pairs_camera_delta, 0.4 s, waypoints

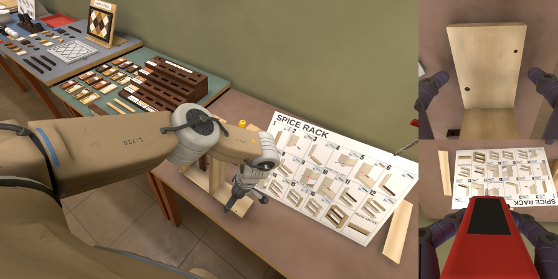R 360 -31 302, 12 49 86, -80 -47 37, 34, tips 0 -27 145, 0 24 146. L 94 211 725, -11 59 80, -62 59 -52, 94, tips 0 55 146, 0 -56 147. Base. Camera 711, 0 -67 -74

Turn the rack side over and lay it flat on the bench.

R: position x=+0 y=-1 z=+0 grip=-15 thumb thumb_x=+0 thumb_y=+40 thumb_z=-20 index index_x=+0 index_y=-51 index_z=-35 | L: position x=-54 y=+6 z=-55 rotation rx=-2.1 ry=+2.7 rz=-0.1 grip=-27 thumb thumb_x=+0 thumb_y=-9 thumb_z=+0 index index_x=+0 index_y=+19 index_z=+0
